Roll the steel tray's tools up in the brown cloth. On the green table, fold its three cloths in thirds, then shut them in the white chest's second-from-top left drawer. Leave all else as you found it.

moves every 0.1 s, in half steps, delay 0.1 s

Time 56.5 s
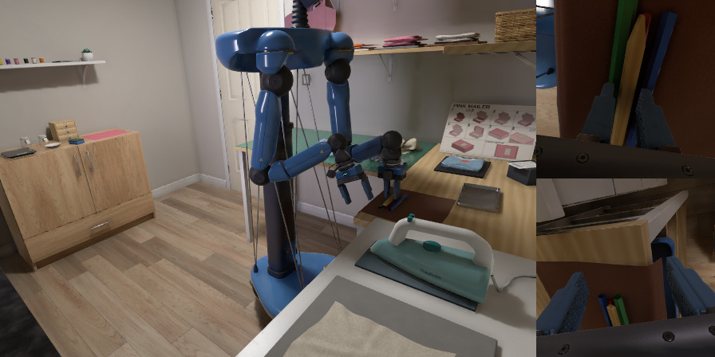C521 R581631519533590472432543559085e488608547 L619637540507600493576490435026e585609612

L504480496495500494516
L516486484
L531494473502500502532
L539500468504500504500
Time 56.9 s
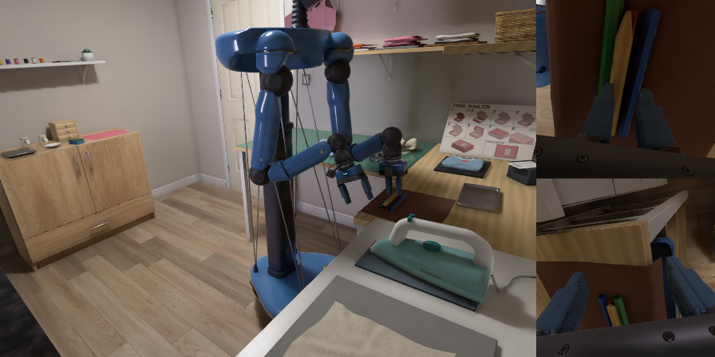C521 R580631520533590472432543559085e488608547 L622635537509599492576488436036e587608608

L539500468505500506540
L537500470505500506500
L533500472502500504517
L530506475502500504500
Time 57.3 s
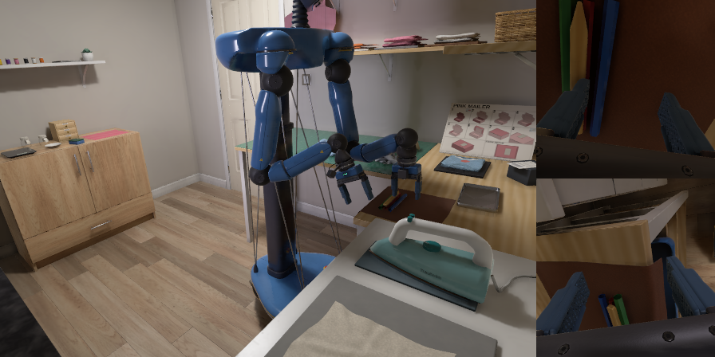C521 R581631519533590472432543559085e488608547 L630635531506600495576493435081e592606601

L526510477504500504506
L522514480504500504500
L522516482502500504507
L522516482502500504500
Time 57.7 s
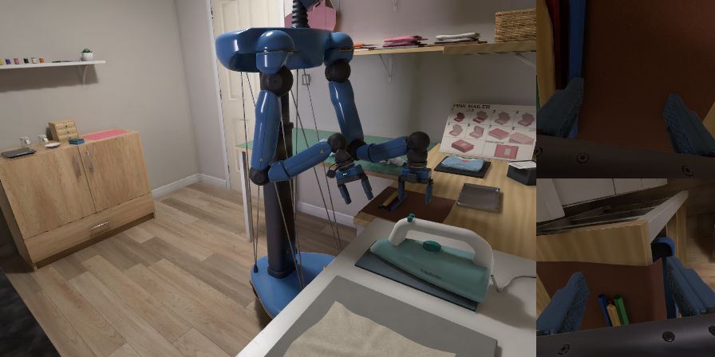C521 R580631519533590472432543559085e488608547 L635638526502600498576497435093e596603594

L520516484502500504500
L511514491
L504512498
L500510500500500500500
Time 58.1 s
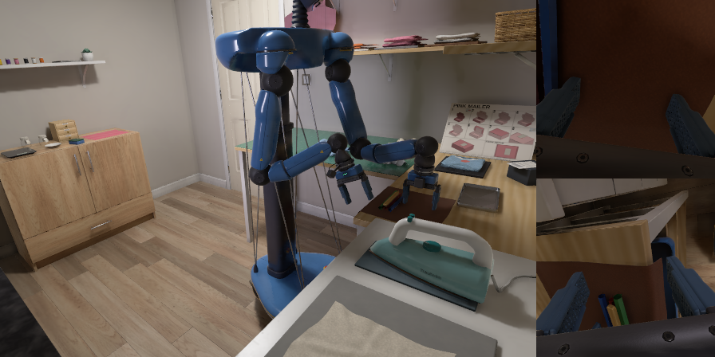C521 R581631519533590472432543559085e488608547 L639641523500600500576500435094e599601591

L498510500
L500510500
L500510500
L500506500
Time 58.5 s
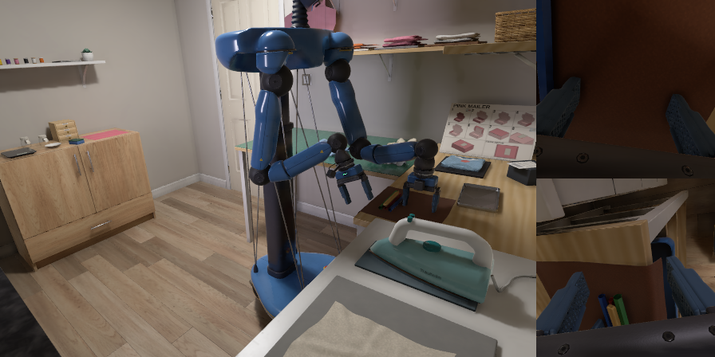C521 R580631519533590472432543559085e488608547 L639643523500600500576500435094e599601591

hold
hold
L495504490
L490504483
L488504477
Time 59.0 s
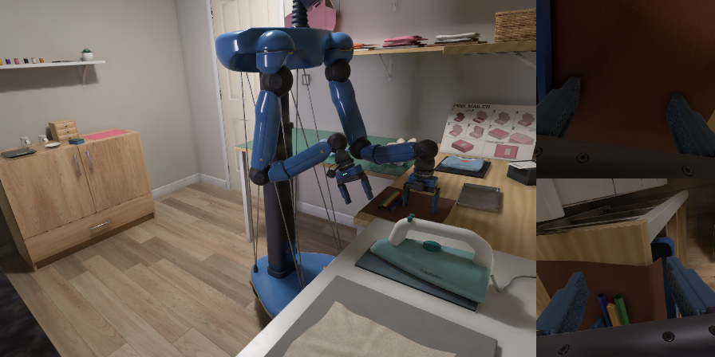C521 R580631520533590472432543559085e488608547 L638644522500600500576500435094e599600590

L490504477
L490504477
L490504479
L496504478
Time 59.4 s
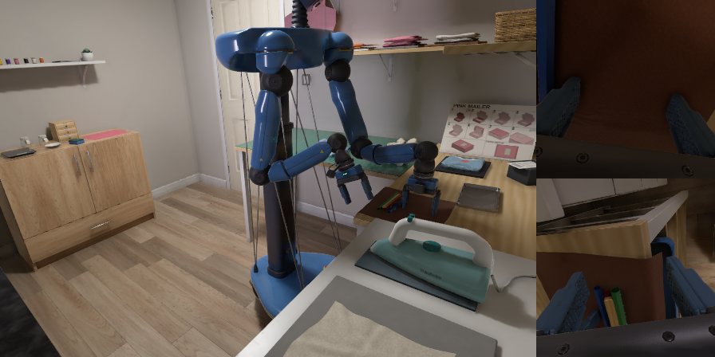C521 R580631519533590472432543559085e488608547 L636644517500600500576500435094e599599587

L504504479
L508504481
L510504481
L510504483
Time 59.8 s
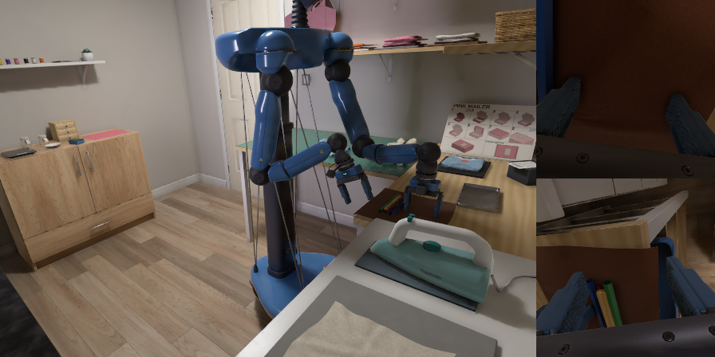C521 R580631519533590472432543559085e488608547 L637644513500600500576500435094e601596583

L510504483
L510504481
L510504483
L507502489
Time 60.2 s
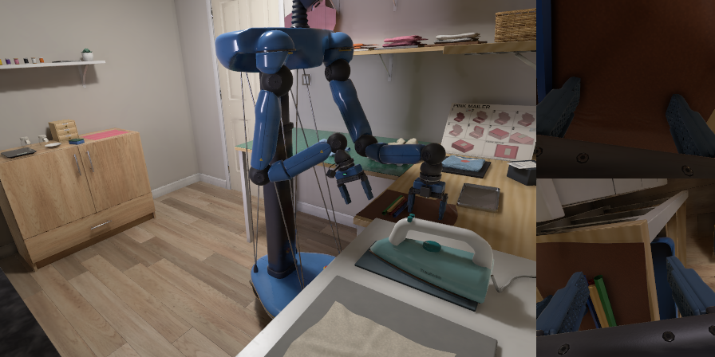C521 R580631520533590472432543559085e488608547 L639644509500600500576500435094e602594580

hold
hold
hold
R500496500 L500498500
R500484500e502484500 L500486500e500484500
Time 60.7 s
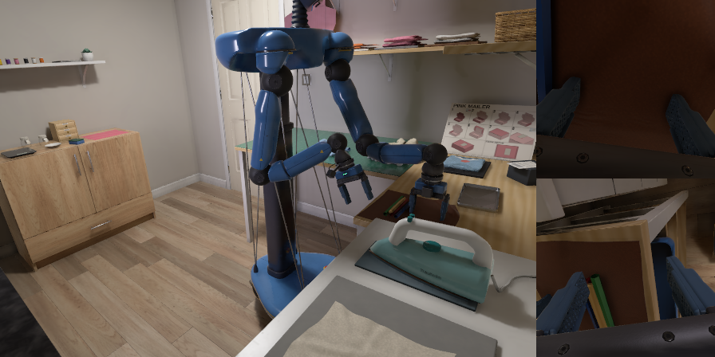C521 R580630519533590472432543559085e488608547 L639643509500600500576500435094e603594579

R500468500e502466500 L500470500e500466500
R500454500e502458500 L500454500e500456500
R500448500e506460499 L500446502e502456498
R500452500e504460500 L500450500e502458498
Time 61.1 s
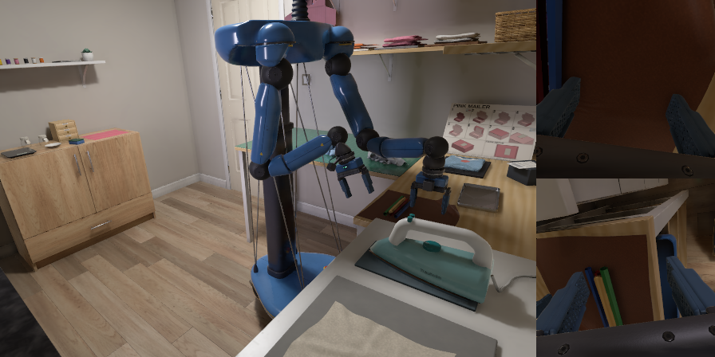C521 R581621519533590472432543559085e489600547 L639634509500600500576500435094e603585579

R500460500e500460500 L500460500e500458498
R500462500e500460500 L500464500e500460500
R500464500e498460500 L500464500e500460500
R498472500e494458501 L500472500e500460500
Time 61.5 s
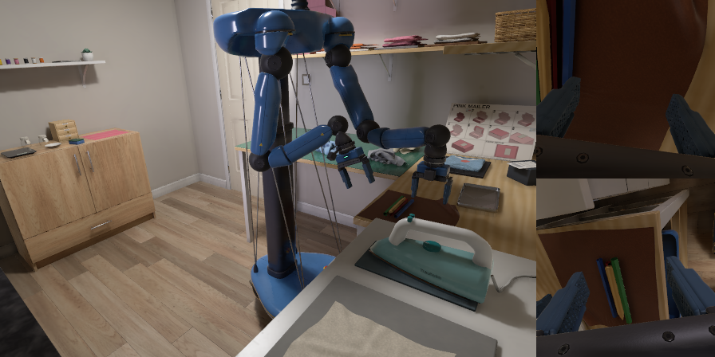C521 R581612519533590472432543559085e489591547 L639625508500600500576500435094e603576579

Re494476501
hold
hold
R502498500 L500498500
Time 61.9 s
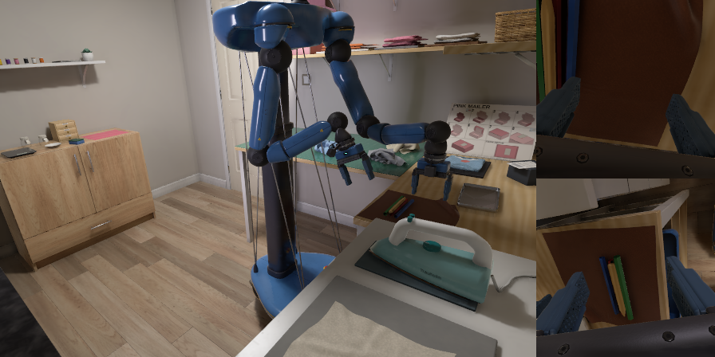C521 R580611519532590472432543559085e488588547 L639624509500600500576500435094e603574579

hold
R502502502500500502490 L497500508500500500496
R506512501507500507500 L492500541500500498500
R510524501511500513481 L490502573498500496496
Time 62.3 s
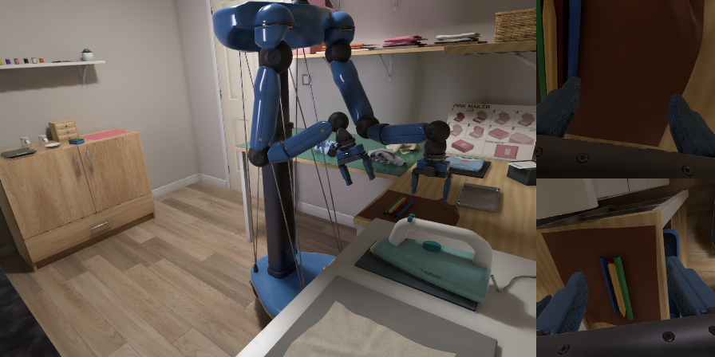C521 R581612519531591473431541560085e489588547 L639624510500600500576500435094e603574580

R512530501512500515500 L487502588
R514530501512500515488 L487504588498500498500
R512532499514500515500 L485506584498500496496
R512532499514500515491 L480508580
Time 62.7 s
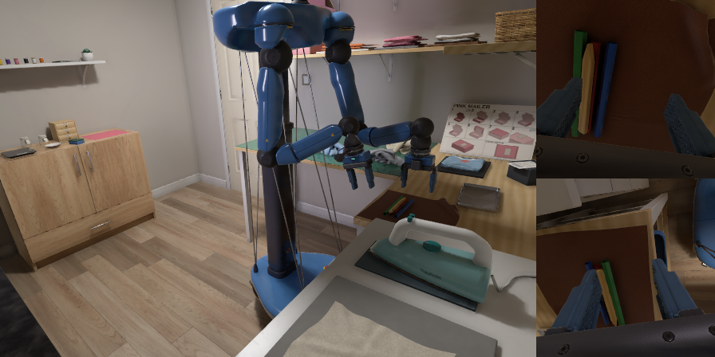C521 R584619519520597484427526563057e499590546 L636625531503600497576495435086e594585600

R510534499511500513500 L474514575500500498496
R508536499509500511492 L467520570
R508536499507500509500 L463524566500500500496
R508536497509500509491 L460526564
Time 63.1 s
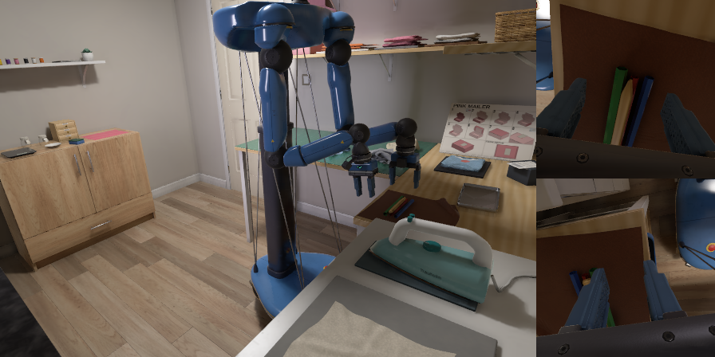C521 R586626519511599490425515565039e504590545 L630628545504600496576494435078e588589612

R510536497509500511500 L460526564502500500496
R508532497507500509500 L464524556
R504518500 L479514532500500502496
R500504500502500502500
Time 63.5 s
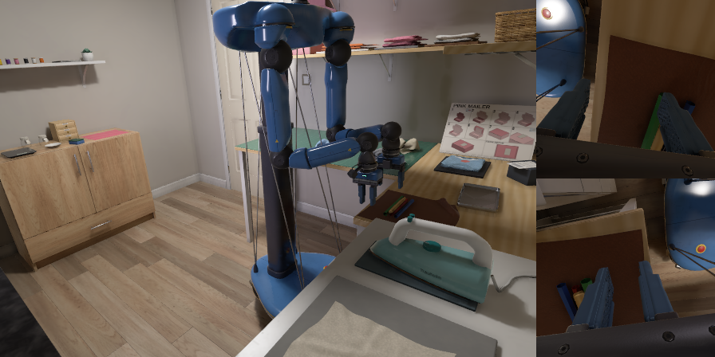C521 R588634519505600496424506565030e510590544 L622634558504600496576495435070e578590627

R500500500 L500500500500500500496
hold
L500500500500500500496
hold
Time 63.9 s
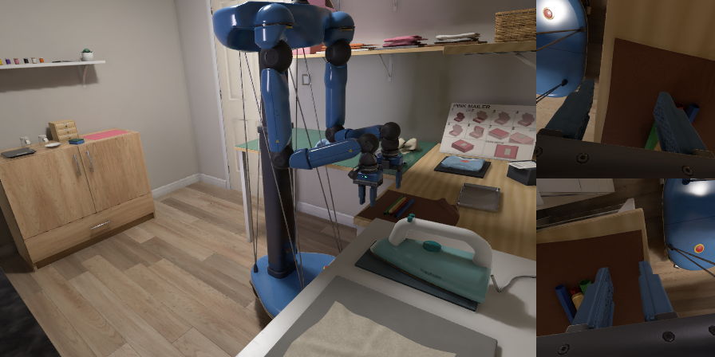C521 R588634519504600497424505565030e510590544 L622634558504600496576495435062e578590627

L500498500500500500496
hold
L500500500500500500496
hold
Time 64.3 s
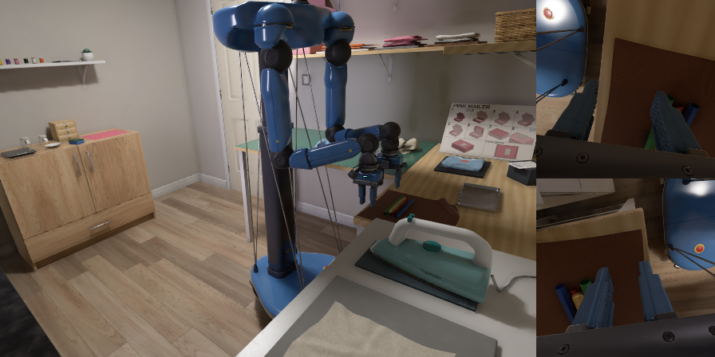C521 R588634519504600497424505565030e510590544 L622634558504600496576495435054e578590627

L500500500500500500496
hold
L498498500500500500496
hold
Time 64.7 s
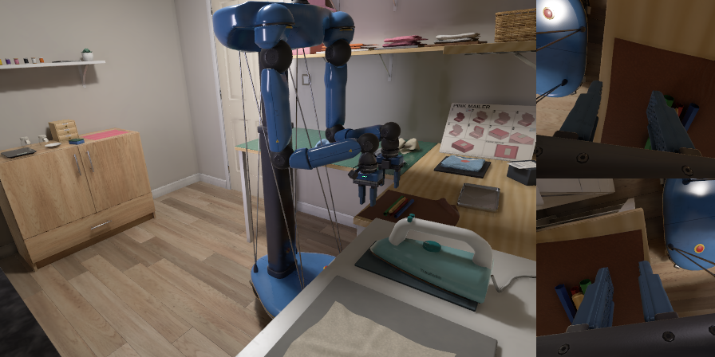C521 R588634519504600497424505565030e510590544 L622634558504600496576495435046e578590627

L500500500500500500496
hold
L500500500500500500496
R500502502 L498502500500500500487
